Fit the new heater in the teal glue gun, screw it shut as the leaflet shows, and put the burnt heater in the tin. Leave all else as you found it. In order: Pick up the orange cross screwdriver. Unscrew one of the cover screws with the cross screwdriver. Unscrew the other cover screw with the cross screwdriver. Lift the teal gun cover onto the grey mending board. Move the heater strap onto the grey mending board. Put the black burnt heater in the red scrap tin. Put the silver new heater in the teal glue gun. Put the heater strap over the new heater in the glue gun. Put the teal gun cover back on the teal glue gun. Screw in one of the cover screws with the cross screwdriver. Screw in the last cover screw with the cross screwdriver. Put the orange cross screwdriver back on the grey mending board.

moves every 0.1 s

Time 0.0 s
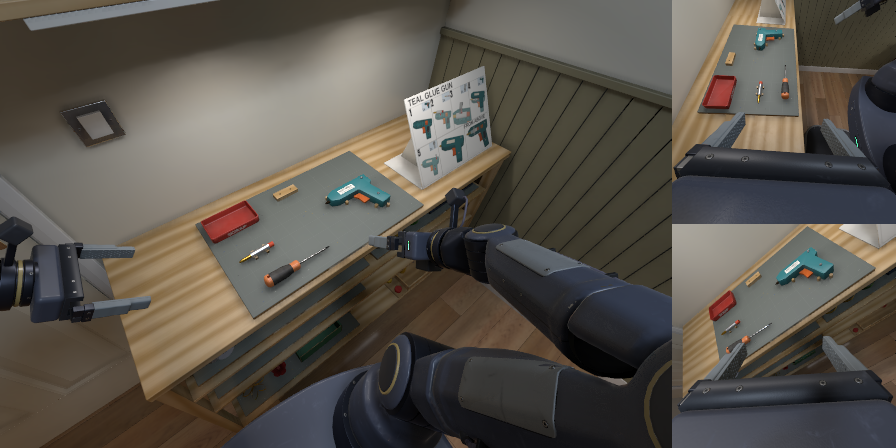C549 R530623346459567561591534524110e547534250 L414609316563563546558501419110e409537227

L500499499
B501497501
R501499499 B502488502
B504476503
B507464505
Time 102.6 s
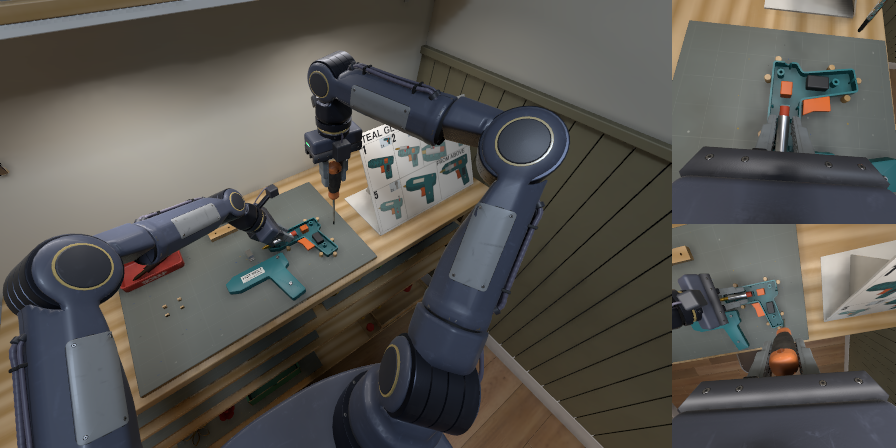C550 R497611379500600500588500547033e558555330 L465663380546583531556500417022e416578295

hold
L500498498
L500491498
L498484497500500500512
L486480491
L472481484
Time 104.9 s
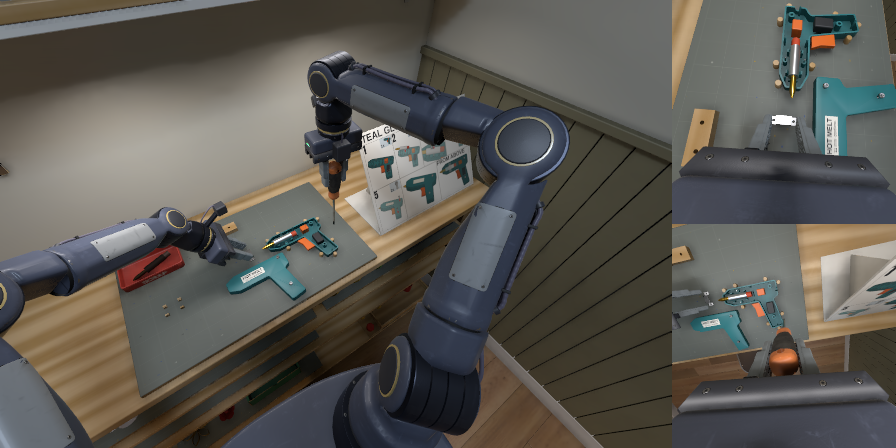C550 R498611379500600500588500547033e559555330 L438663366548582532556500417034e396574281

L503505501
L501501500
hold
L500499499500500500466
hold
hold
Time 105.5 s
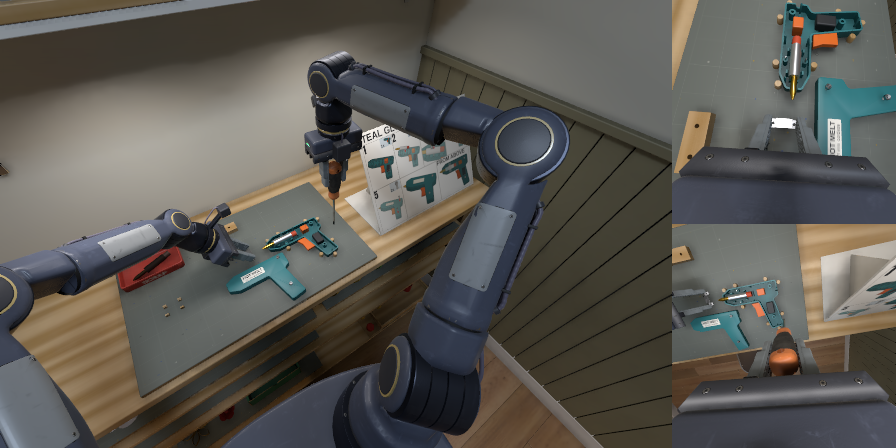C550 R498611379500600500588500547033e559555330 L439665366548582532556500417034e397575282

hold
hold
hold
L500498499
L500493499
L502486499
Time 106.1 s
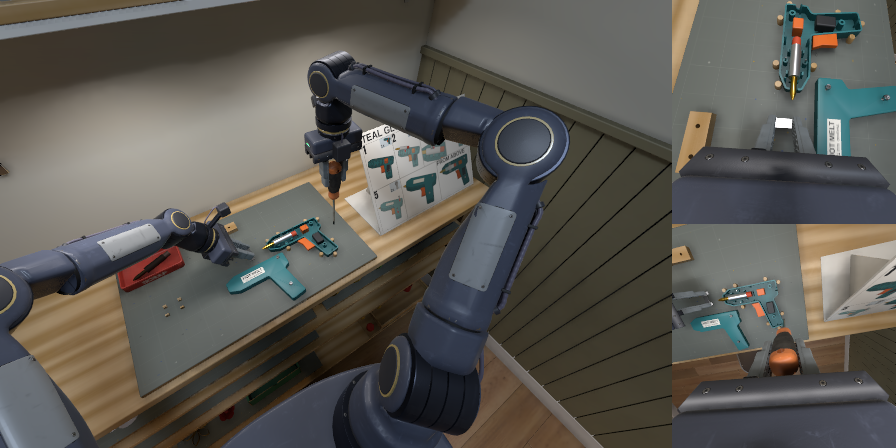C550 R498611379500600500588500547033e559555330 L439664367548582532556500417023e397575282

L510480504
L521478509
L532485515
L538495518
L538501518e523509520
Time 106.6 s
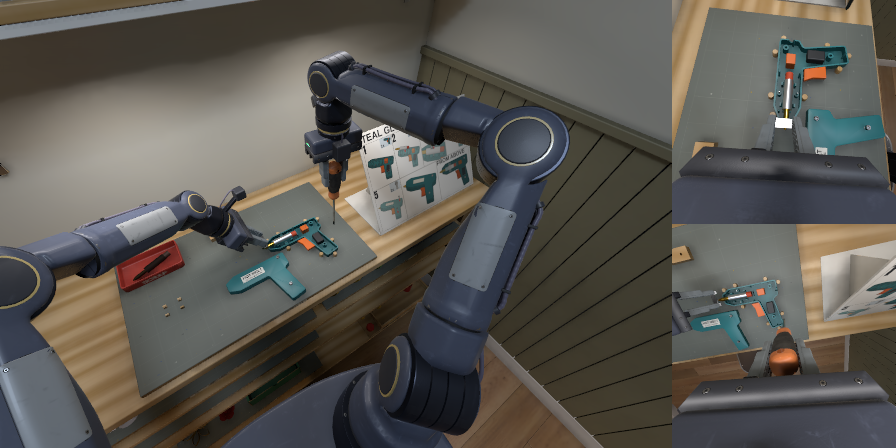C550 R498611379500600500588500547033e559555330 L451656373548582531556499417023e406572287

L532502516501500500500
L522503511
L513505506
L505504502
hold
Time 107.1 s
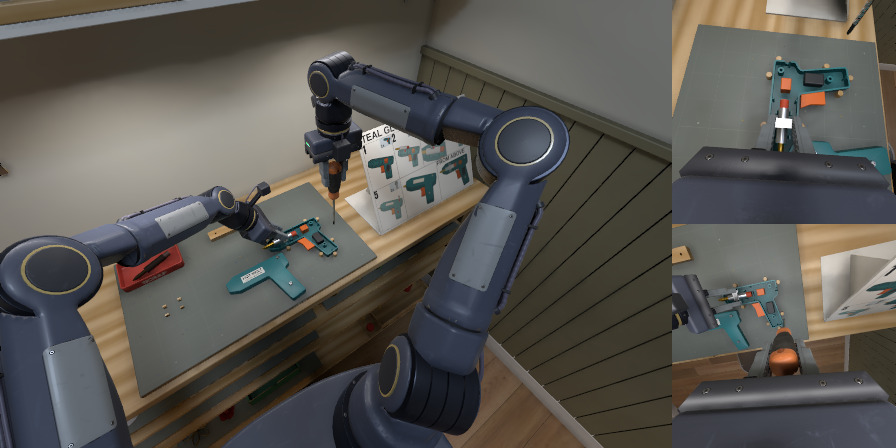C550 R497611379500600500588500547033e558555330 L462659378548582532556500417023e412575292

hold
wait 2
L500501499
L500503499
L499504499
L499503499
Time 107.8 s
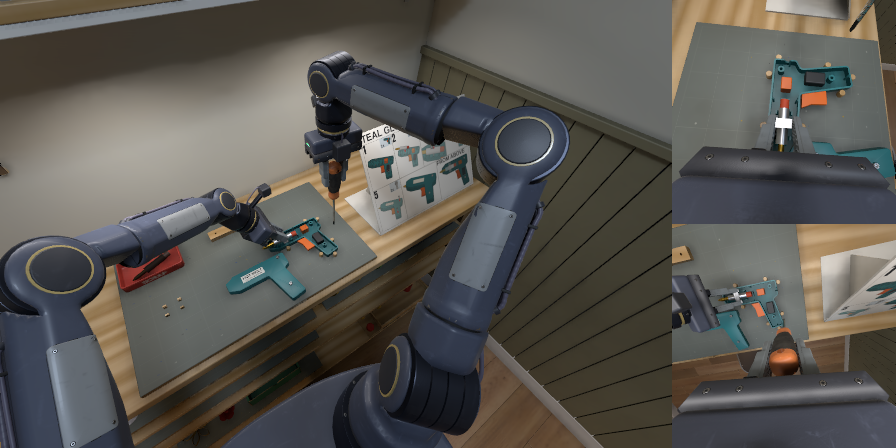C550 R497611379500600500588500547033e558555330 L462660378548582532556500417023e412576293

L500503499
L500502499
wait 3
L500499499500500500510
L500499499500500500509
hold
